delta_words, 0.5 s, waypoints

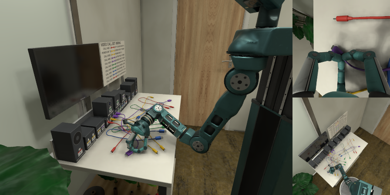R -78 529 661, -39 81 -43, 55 58 60, 2, tips 0 -7 134, 10 6 136, -9 5 136. Base. Camera 535, 0 35 94, 100 1 0

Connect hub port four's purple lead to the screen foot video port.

R left 10 up 42 away 17 cw 6 close 2t500505497i488493491m512493491
